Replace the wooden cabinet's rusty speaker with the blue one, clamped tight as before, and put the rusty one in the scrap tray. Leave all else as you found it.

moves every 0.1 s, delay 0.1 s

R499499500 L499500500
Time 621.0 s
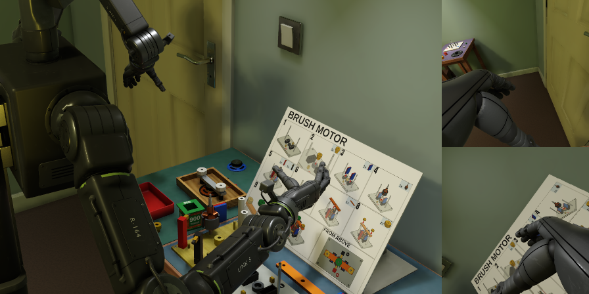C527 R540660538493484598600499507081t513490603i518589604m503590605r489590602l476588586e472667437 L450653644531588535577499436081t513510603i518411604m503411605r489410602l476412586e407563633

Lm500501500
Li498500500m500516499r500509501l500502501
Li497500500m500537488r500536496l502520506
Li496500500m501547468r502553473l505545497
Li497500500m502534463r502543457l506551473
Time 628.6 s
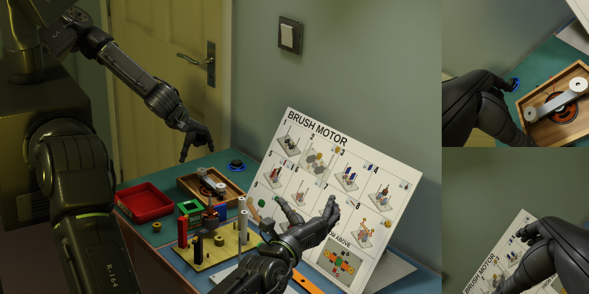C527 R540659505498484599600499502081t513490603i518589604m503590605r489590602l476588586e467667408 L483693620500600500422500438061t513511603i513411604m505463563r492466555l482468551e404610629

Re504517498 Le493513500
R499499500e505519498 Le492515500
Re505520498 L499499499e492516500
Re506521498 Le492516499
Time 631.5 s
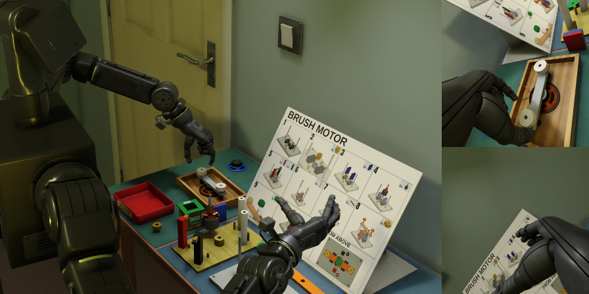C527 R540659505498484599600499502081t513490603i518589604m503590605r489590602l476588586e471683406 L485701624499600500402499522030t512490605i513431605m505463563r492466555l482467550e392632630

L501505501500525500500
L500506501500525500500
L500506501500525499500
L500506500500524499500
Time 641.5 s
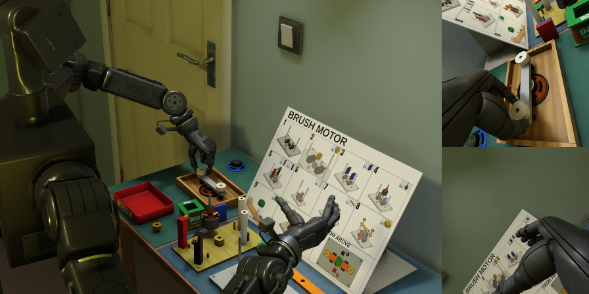C527 R540659505498484599600499502081t513490603i518589604m503590605r489590602l476588586e471682406 L486709625497600502408497538010t512477604i512444605m505464558r492467552l483467547e399637630

Re500500501 L499501498500443498500r500500498l500500498e488505500
L499501499500440498500
L500501500501435498500t505483495m500500498r500500498l500500498
L500500501502432498500
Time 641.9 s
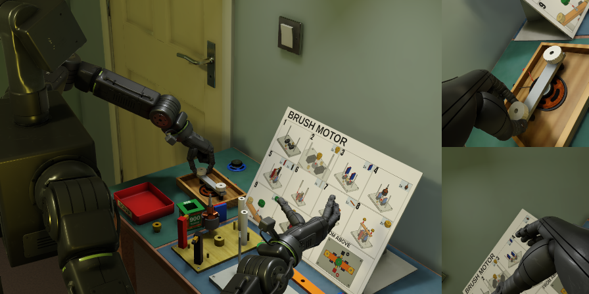C527 R540659505498484599600499502081t513490603i518589604m503590605r489590602l476588586e471682406 L485709625497600499403497476010t510476603i512443605m505464556r492467550l483467545e394637630

L500500501502431498500e537509497
L500500501502432498500m500499499r499499499l500499499e547502495
L500501499502433499500e557489492
Re500500500 L500502499502434501500e572465484
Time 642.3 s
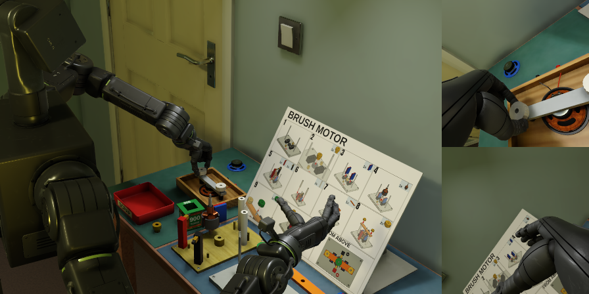C527 R540659505498484599600499502081t513490603i518589604m503590605r489590602l476588586e471682406 L485709625500600498445498416010t511476604i512444604m505463554r492466549l482467544e402639630

L500501500502434501500e580449474
L499500501502433502500t506484495m500500499r500499499l500499500e581446464
L499498502503445501500e563459466
L499498502503464501500
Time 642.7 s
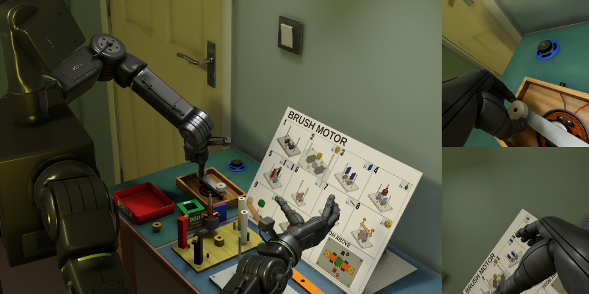C527 R540659505498484599600499502081t513490603i518589604m503590605r489590602l476588586e471682406 L486709625501600498514498401010t511475603i512443605m505463553r491465548l482466543e425627624

hold
hold
hold
hold
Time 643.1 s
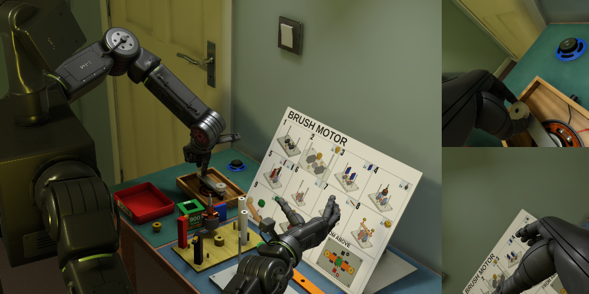C527 R540659505498484599600499502081t513490603i518589604m503590605r489590602l476588586e471682406 L486709625501600500536500407011t512476604i512444604m505463553r491465548l482465543e434621618

L499499501t503488497i502513497r500499499
L499498501500501501500t501496499i501504499r500499500
L499498501500503500500t500501500i500499500r500501500
L499498500500508500500t500501500i500498500r500501500
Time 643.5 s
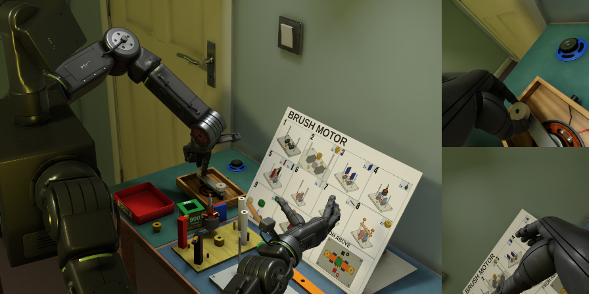C527 R540659505498484599600499502081t513490603i518589604m503590605r489590602l476588586e471682406 L486708625500600501536500407012t512477604i512444605m505463553r492464547l482465543e434621618

L499499500500522500500t501501500i500498500e490493504
L499499500500538500500t501501500i500498500
L499499499499553500500t500503500i500497500e463499518
L498500499499562500500i500498500e444515527
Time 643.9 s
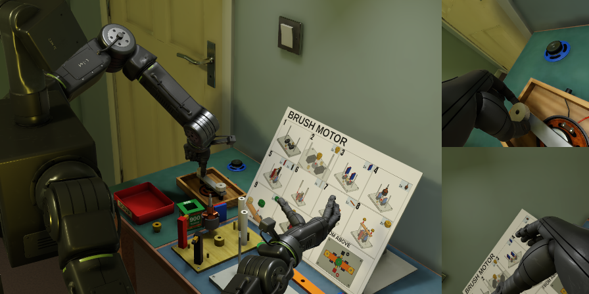C527 R540659505498484599600499502081t513490603i518589604m503590605r489590602l476588586e471683406 L486708625500600500510500400016t512480604i512441605m505463553r492465547l482465543e431619619

L498500499499568500500t500503500m500500501r500500501l500500501e429529530
L498500499500570500500t500503500i500499500m500501505r500502502e424539526
L499498500501571499500m500501507r500501505l500502504e429538518
L498498502501570498500i500499500m500501506r500500504e440529510
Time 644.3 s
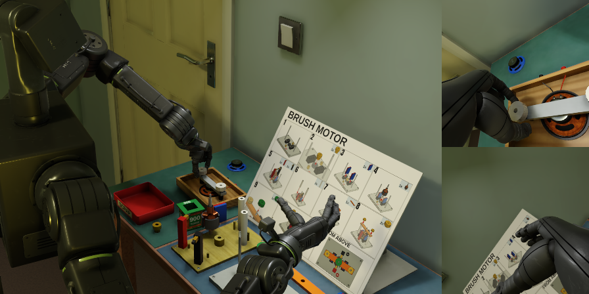C527 R540659505498484599600499502081t513490603i518589604m503590605r489590602l476588586e471682406 L486709624498600499440498420020t512484604i512439605m506463556r492467549l482465544e412626627

L498498503500566498500i500499500m500500504r500500502l500500503
L498498502500562498500m500500503r500500502l500500502
L500497502500557498500e491499500
L501497502500553498500r500500502e496509501
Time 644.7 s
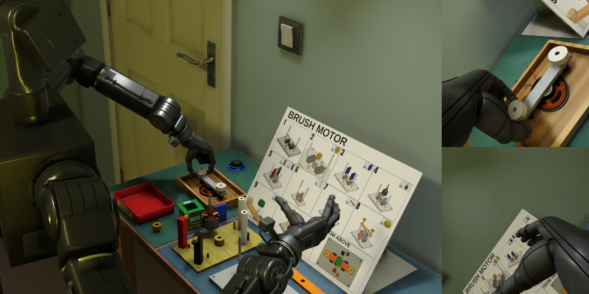C527 R540659505498484599600499502081t513490603i518589604m503590605r489590602l476588586e471682406 L485709625497600500402497480021t512484604i512437605m505464561r492467553l481467548e397632630

L502497502500552498500l501500501
L501498501499557498500r500500502
L501498500498563498500
L501498498497568498500l500500501
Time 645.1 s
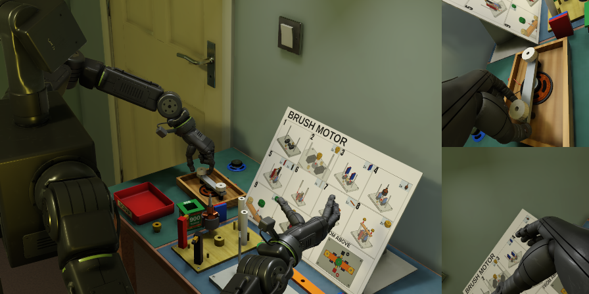C527 R540659505498484599600499502081t513490603i518589604m503590605r489590602l476588586e471683406 L485709626497600502408496539021t512484604i512437605m505464562r492467555l482467549e397635630

L501497497497564498500
L501497496498546498500
hold
hold
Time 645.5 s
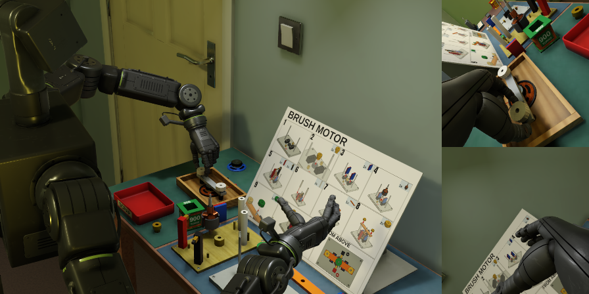C527 R540660505498484599600499502081t513490603i518589604m503590605r489590602l476588586e471683406 L486708625499600500449499586021t512484604i512437605m505464562r492467556l482467550e408641629

hold
hold
L500500501
Lt500496500i500504500
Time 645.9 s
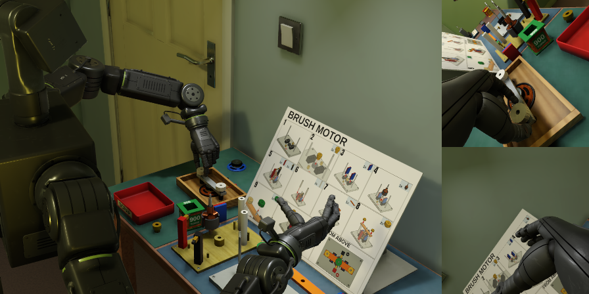C527 R540659505498484599600499502081t513490603i518589604m503590605r489590602l476588586e471683406 L486708625500600500453500588021t512484604i512437605m505464562r492467556l482467550e409642628

L499500501500499500500
L499499500500498500500t500496500i500504500
L499499500500495500500t500496500i500504500
L499499500500490500500i500504500
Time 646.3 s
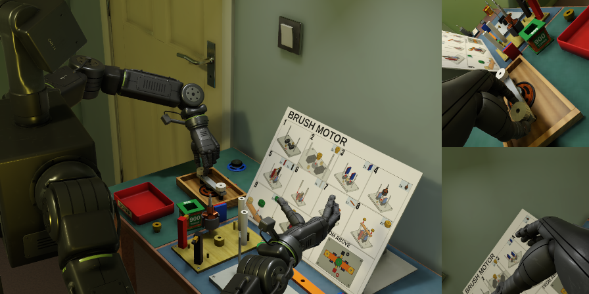C527 R540659505498484599600499502081t513490603i518589604m503590605r489590602l476588586e471683406 L486708625499600500452500587015t512480604i513441605m506464562r492467556l482467550e410642628

L499500500500476500500t500497500i500504500
L499501499500460500500t501500500i500501500e472491505
L499501500501446499500t501493498i501507498m500500499r500500499l500500499
L498501500501438499500t501486496i502514496m500500498r500500497l500500498
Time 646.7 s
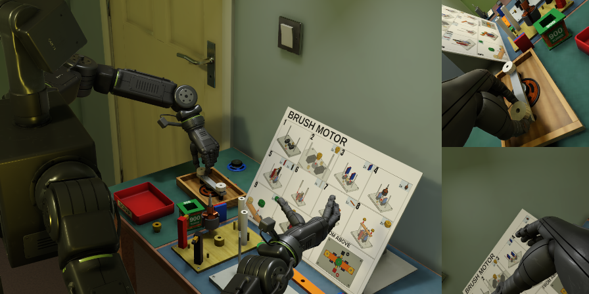C527 R540659505498484599600499502081t513490603i518589604m503590605r489590602l476588586e471683406 L486708625499600500434499575012t512478604i512443605m506464562r492467556l482467550e405641629

L498500499500439499500t502483495i503518494m500500497l501500498
L499500498499442498500i503518494m500500497r500500497l501500498
Re500500500 L499501497499443498500i503519494m500500497l501500498e488501500
L499500497500440498500m500500497r500500498
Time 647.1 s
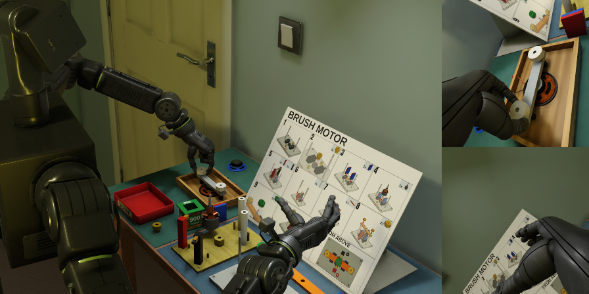C527 R540659505498484599600499502081t513490603i518589604m503590605r489590602l476588586e471683406 L485709626497600501401497511009t512476604i514444605m506464558r492467552l482467547e396635630

L500500498501436498500t503484495r500500498l500500498
L501499500502433497500t505484495m500500497r500500498
L501499500502432498500e532509498
L501499500502431498500t506484495r500499498l500499498e544504496
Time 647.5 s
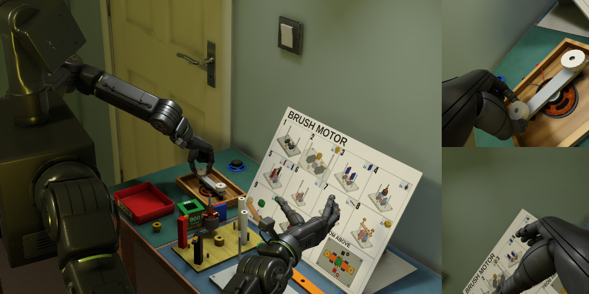C527 R540659505498484599600499502081t513490603i518589604m503590605r489590602l476588586e471683406 L485709625498600499412497453009t510476604i514444605m506464556r492467550l482467546e396638630

L501500499502432499500m500499499e557495492
Re500499500 L501501498502434500500e570471485
L501500498502434501500e579452476
L500499500502434501500t506483495i501517494m500499499r500499499l500499499e581444466
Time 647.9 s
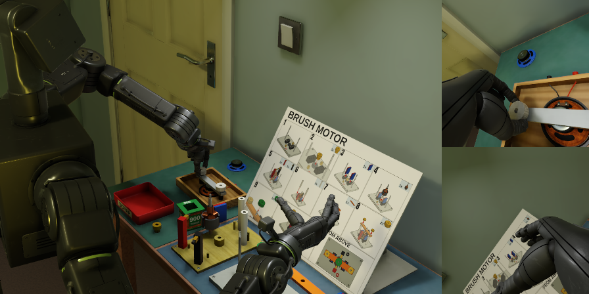C527 R540659505498484599600499502081t513490603i518589604m503590605r489590602l476588586e471683406 L485709625500600498467498406010t511476604i514444605m506463554r492466548l482466544e411637628

L499498502503442501500e567455465
L500498502503460501500
L500498502
Lt505484495r499499499
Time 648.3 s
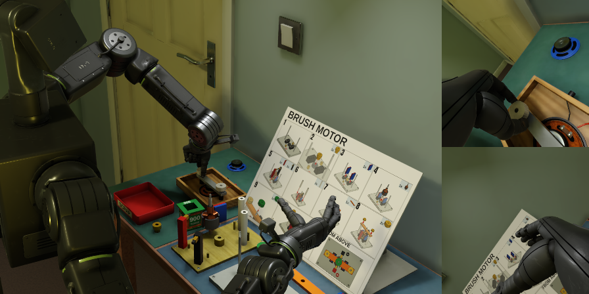C527 R540660505498484599600500502081t513490603i518589604m503590605r489590602l476588586e471683406 L486709625500600500532500405010t512476604i512444605m506462553r492465548l482465543e432622619

hold
hold
L499498500t502486496i502514496
L499497500500501500500t500495499i501505499
